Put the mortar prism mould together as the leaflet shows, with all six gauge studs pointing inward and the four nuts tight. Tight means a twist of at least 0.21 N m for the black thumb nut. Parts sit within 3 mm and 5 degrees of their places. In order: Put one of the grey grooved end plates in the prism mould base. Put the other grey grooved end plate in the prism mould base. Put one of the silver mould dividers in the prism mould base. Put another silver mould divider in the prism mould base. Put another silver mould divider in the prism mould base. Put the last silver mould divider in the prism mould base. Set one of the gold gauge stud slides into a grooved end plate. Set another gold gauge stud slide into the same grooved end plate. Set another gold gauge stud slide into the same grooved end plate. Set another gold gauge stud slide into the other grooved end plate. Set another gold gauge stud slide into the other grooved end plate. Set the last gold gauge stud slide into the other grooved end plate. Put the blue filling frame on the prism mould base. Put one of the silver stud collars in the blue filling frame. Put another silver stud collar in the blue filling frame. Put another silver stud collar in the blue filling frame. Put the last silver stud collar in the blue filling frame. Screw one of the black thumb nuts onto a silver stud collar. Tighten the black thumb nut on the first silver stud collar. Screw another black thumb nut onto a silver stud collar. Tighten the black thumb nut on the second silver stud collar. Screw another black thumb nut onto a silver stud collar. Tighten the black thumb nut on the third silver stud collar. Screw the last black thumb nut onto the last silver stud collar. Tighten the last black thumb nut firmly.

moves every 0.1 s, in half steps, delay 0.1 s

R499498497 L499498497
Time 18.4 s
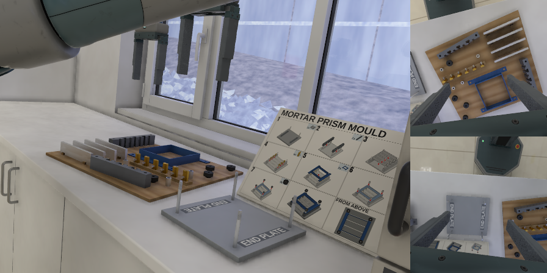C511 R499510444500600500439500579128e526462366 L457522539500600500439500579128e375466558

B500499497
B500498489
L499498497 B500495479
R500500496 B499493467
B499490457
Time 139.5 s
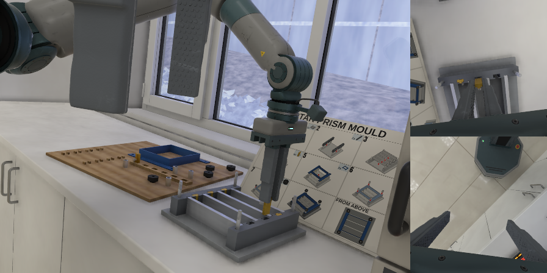C511 R492510307500600500522500598128e449462237 L544570435500600500426500433017e491455483

L500512500
L498512499
L497512501
L497512501
L498512499
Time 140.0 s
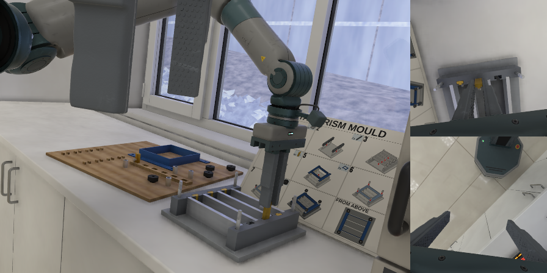C511 R492510307500600500522500598128e449462237 L544573435500600500426500433017e492456483

L498512499
L498512499
L497512501
L497514501
L498514499
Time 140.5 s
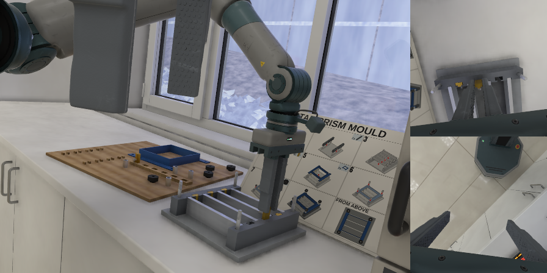C511 R492510307500600500522500598128e449462237 L544576435500600500426500433017e493458482

L498514499
L498512499
L498512499
L498512499
L498510499
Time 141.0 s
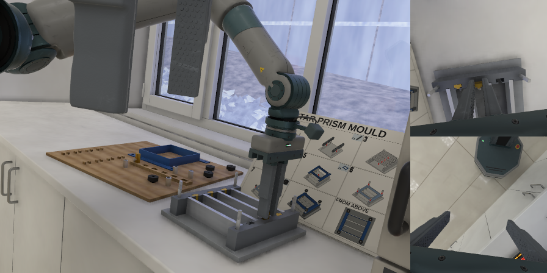C511 R492510307500600500522500598128e449462237 L544579435500600500426500433017e494459481

hold
hold
hold
hold
L497498501500500500510
L497498501500500500507
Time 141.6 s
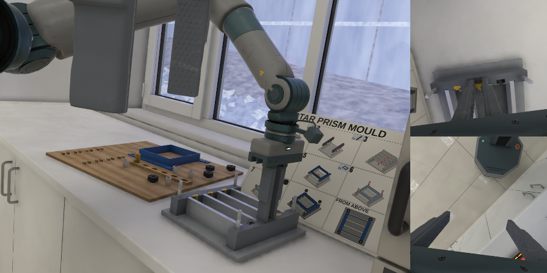C511 R492510307500600500522500598128e449462237 L544580435500600500426500433017e495460481

hold
hold
L496490500
L494476504
L480464519498492499500
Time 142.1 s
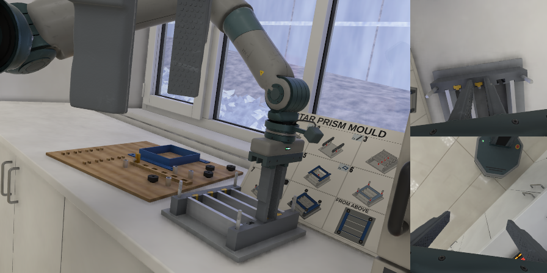C511 R492510307500600500522500598128e449462237 L544580435500600500426500433024e495460481

L461460546500482500500
L436464576500468500500
L415472602500456500500
L402480618500446500504e398490605
L396486626500440500500
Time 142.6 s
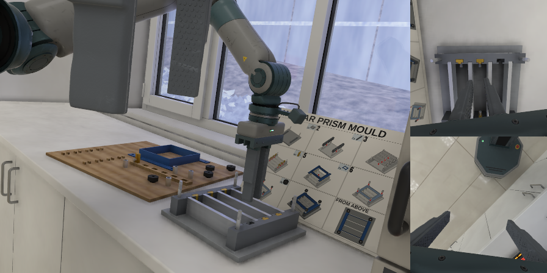C511 R492510307500600500522500598128e449462237 L534573447501600500439500421024e485455491

L396490626502440501500
L396494624502440501500
L401496619502442501500
L403498614501444503500e379510572
L405498610501446503500e386494551
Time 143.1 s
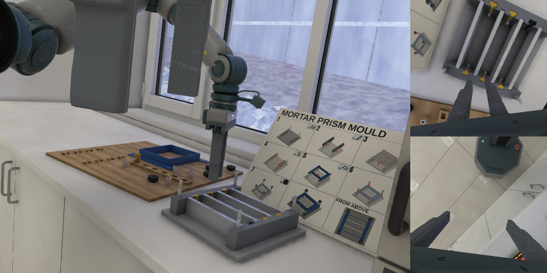C511 R492510307500600500522500598128e449462237 L514572472502600499476500403028e459457514

L402498616501444503500e390470528
L397496622504442502500
L394496629504440502500
L390496632502438501500
L392496633502436501500
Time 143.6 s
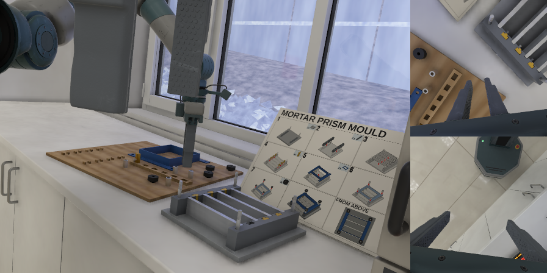C511 R492510307500600500522500598128e449463237 L495572495501600499514499401028e435451520

L391498635502436501500
L391498635501436503500
L392500633501438503500
L393502631502438501500
L396504626502440501500
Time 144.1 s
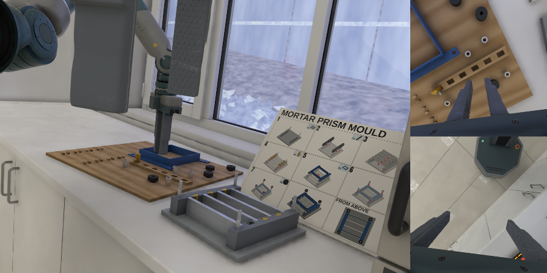C511 R492510307500600500522500598128e449463237 L474572521501600499555499417028e416443519

L405508615502448501500
L418512596502460501500
L441518570502474501500
L463522542
L482518520
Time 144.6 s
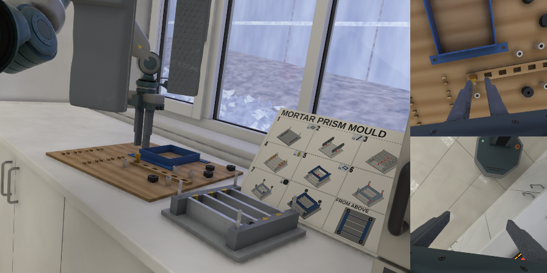C511 R492510307500600500522500598128e449463237 L458575542501600499578498437028e405444519

hold
hold
L496498498502500501500
hold
hold
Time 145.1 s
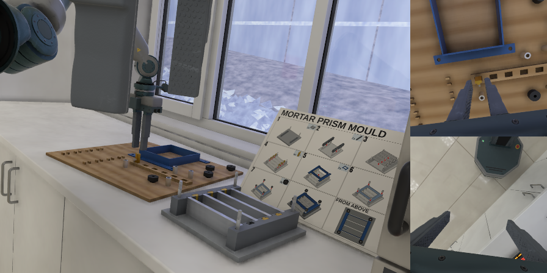C511 R492510307500600500522500598128e449463237 L456577543501600500578499438028e405445520

hold
L496512498
L496526498
L495534497
L496532498
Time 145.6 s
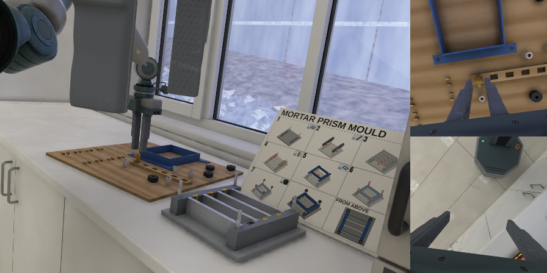C511 R492510307500600500522500598128e449463237 L456580543500600500578500438028e406446520

hold
hold
hold
L496498498502500501472
hold
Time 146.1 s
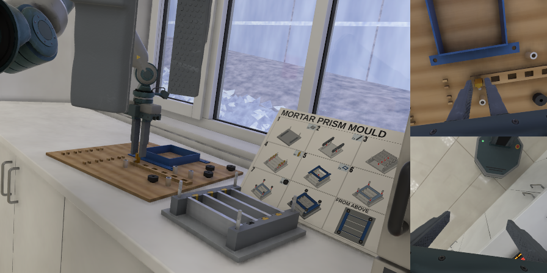C511 R492510307500600500522500598128e449463237 L456583543501600500578500438026e408448522

hold
hold
hold
hold
L498480499
L500460496500502500500
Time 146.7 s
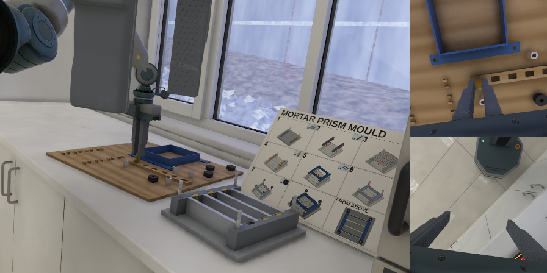C511 R492510307500600500522500598128e449463237 L456583543500600501578501438017e409448522

L508430484500510500500
L521410464500520500500
L544408430500536500500e483458470
L566422396500548500500
L583444369498558499500
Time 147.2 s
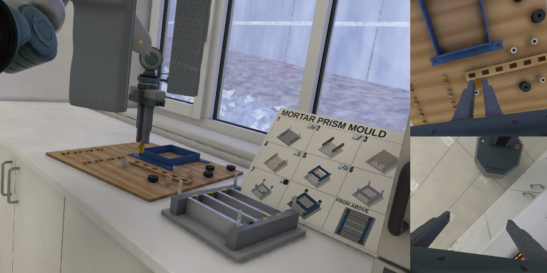C511 R492510307500600500522500598128e449463237 L460569537500600501570501429017e405441517

L592462358498562499500
L595476352498564499500
L596484350498564499500
L597488349498564499500
L597490347498562499500
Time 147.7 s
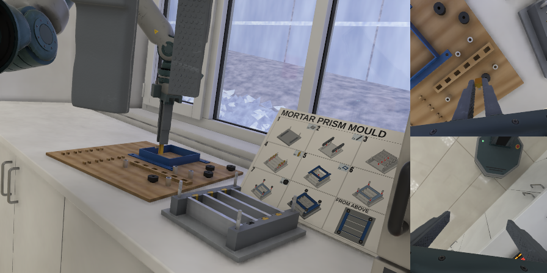C511 R492510307500600500522500598128e449463237 L479563509500600502534502406017e415437514

L597492347498562499500
L597494347498562499500
L596496350498562499500e631544492
L595496352496562498500e637536475
L594498354496560498500e643522454
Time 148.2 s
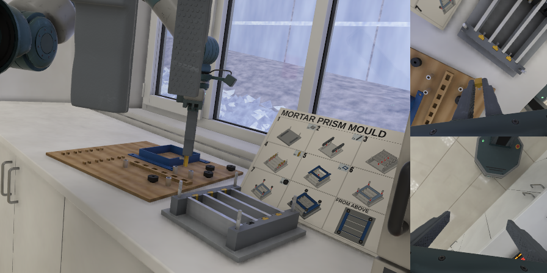C511 R492510307500600500522500598128e449463237 L499562479499600502491502400017e438443514

L594498354496560498500e643512434
L595500352496560498500e644504412
L597502349496562498500
L597504347496562498500
L597508349496562498500e629534403
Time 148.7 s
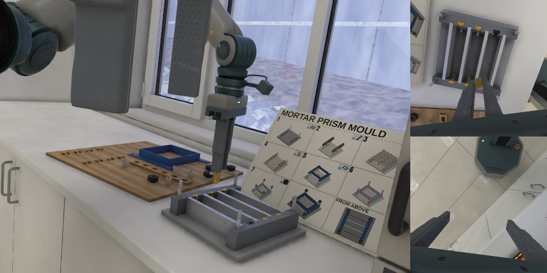C511 R492510307500600500522500598128e449462237 L518562451500600502451502413017e466444501

L587516364496554498500e614542412
L573526384496542498500e597554428
L550534422e572556454
L526538457498512499500e549552479
L509530485
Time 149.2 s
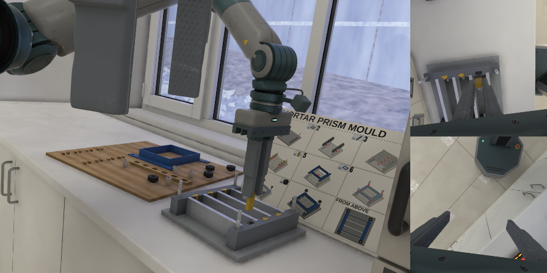C511 R492510307500600500522500598128e449462237 L534566427500600501427501432017e488451483

hold
L500506500498500499500
hold
hold
hold
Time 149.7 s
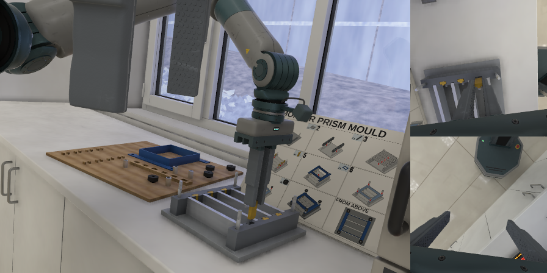C511 R492510307500600500522500598128e449462237 L535570426500600500426500433017e491455483

L497500501
L497504501
L498508499
L498512499
L498512499499500497500
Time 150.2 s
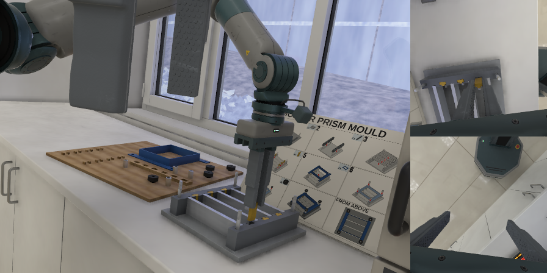C511 R492510307500600500522500598128e449462237 L535571426500600500426500433017e491456483

L498512499
L498512499
L496512498
L498512499500500500500
L498512499
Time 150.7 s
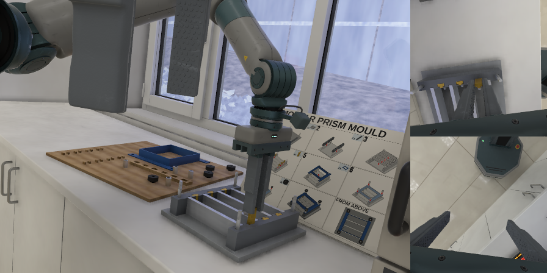C511 R492510307500600500522500598128e449462237 L535574426501600500426501433017e492457483

L498512499
L498512499
L498512499
L498512499
L498512499
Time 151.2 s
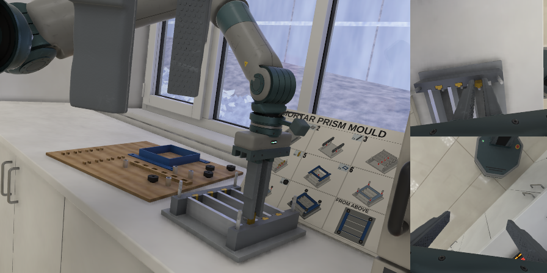C511 R492510307500600500522500598128e449462237 L535577426501600500426501433017e493458482

L498512499
L498512499
L498512499
L498510499
L498506499
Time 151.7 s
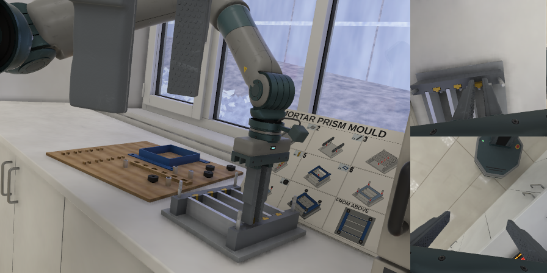C511 R492510307500600500522500598128e449462237 L535580426501600500426500433017e494459481

hold
L498500499
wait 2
L498498499500500500510
L497496501500500500507
L495486506
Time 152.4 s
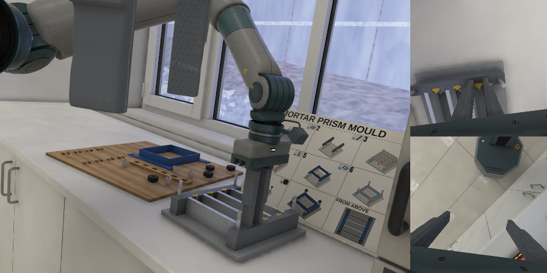C511 R492510307500600500522500598128e449462237 L535580426501600500426500433027e495460481

L492474518500496500500
L483468547500488500500
L474472580500476500500
L464478616500462500500
L457484641500450500496e411514611
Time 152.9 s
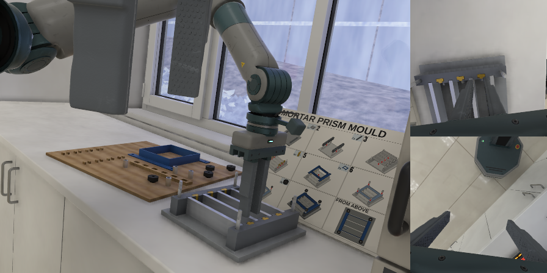C511 R492510307500600500522500598128e449462237 L533576432501600500430500429024e490458487

L452490656500442500500e396524619
L450494660502438501500e390536619
L449494662502438501500e382544613
L449494662502438501500
L453496654502440501500e385550588
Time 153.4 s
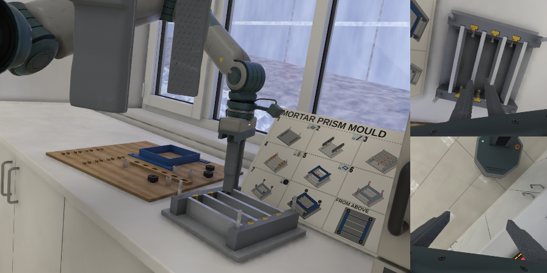C511 R492510307500600500522500598128e449462237 L524574462501600499461500408020e468463511

L455498645502444501500e404514555
L454498642504446502500e420480529
L454496646504444502500e427462515
L453496654504442502500e429460511
L452496661502438501500
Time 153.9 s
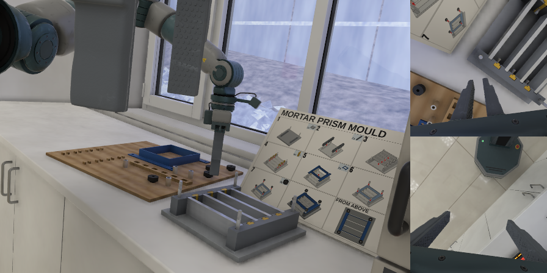C511 R492510307500600500522500598128e449462237 L516574491501600499499499400020e447467524

L450496666502438501500
L449496668502438501500
L449498668504438502500
L450498666504438502500
L450500664504438502500
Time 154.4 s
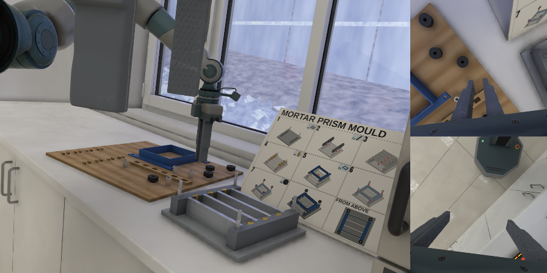C511 R492510308500600500522500598128e449463237 L506575523501600499541499409020e434461526

L451502663502438501500
L453506650503444499500
L459510631503454499500
L466516601503468499500
L478520567502480501500
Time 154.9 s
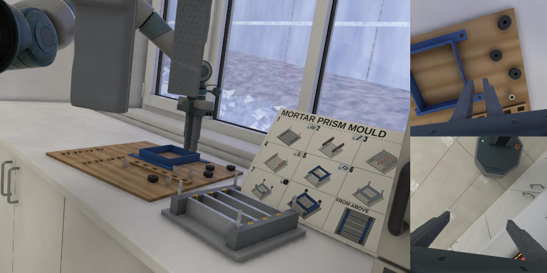C511 R492510307500600500522500598128e449463237 L497576554501600499573499432020e429463528

L488518536
L493512515
hold
hold
hold
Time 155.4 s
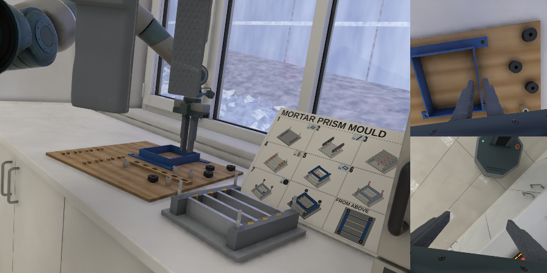C511 R492510307500600500522500598128e449463237 L495580563500600500579500439020e430468529

L496510498
L498522499
L498538499
L498546499
L496542498
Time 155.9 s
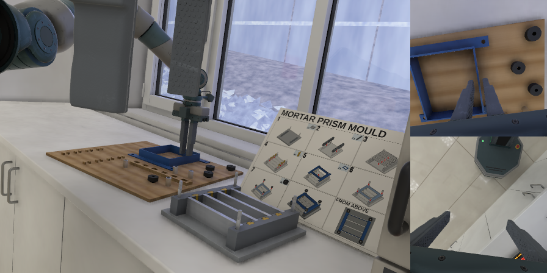C511 R492510307500600500522500598128e449463237 L495583564500600500579500439020e431469529

L496530498
L498514499503500499500
hold
hold
L498498499500500500480
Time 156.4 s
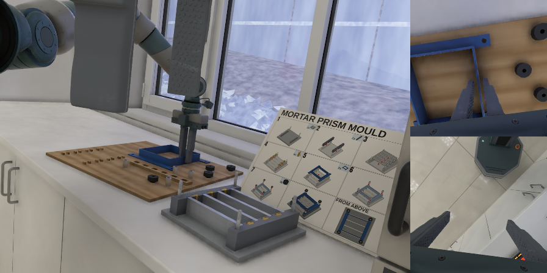C511 R492510307500600500522500598128e449463237 L495589564500600501579500439020e432473530

hold
hold
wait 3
L496482498500502500500
L497462497500504500500
L498428490500512500500
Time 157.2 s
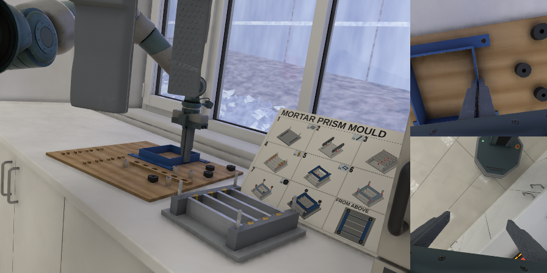C511 R492510307500600500522500598128e449463237 L495588563500600500579500438004e432473530

L500400480502522501500
L504378453502538501500
L508376420502550501500
L514392388501558503500
L518416361499560502500
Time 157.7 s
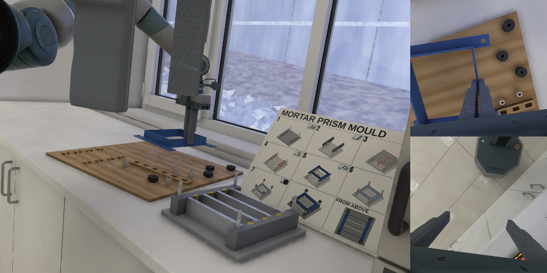C511 R492510307500600500522500598128e449463237 L496569556501600501564500423004e427461527

L523440345499562502500
L523458336499562502500e503470484
L523470332500562500500
L523476330500562500500
L523482330500562500500
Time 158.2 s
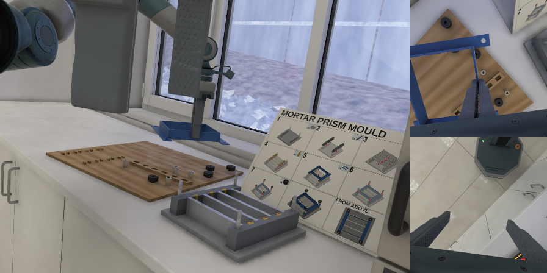C511 R492510307500600500522500598128e449463237 L501559525500600501525501403004e425451522

L523486330499562502500
L524492328497562501500
L524494328497562501500
L524496328498562499500e586512480
L524498328498562499500e599502467
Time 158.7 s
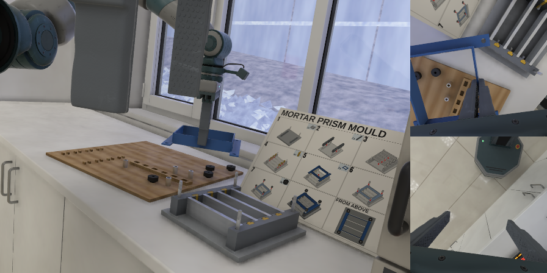C511 R492510307500600500522500598128e449462237 L507557492500600501482501402004e435450520

L524500328498560499500e611490450
L524504328498560499500e621482435
L525508331498560499500e626476417
L524514335498560499500e626474404
L520524353498550499500
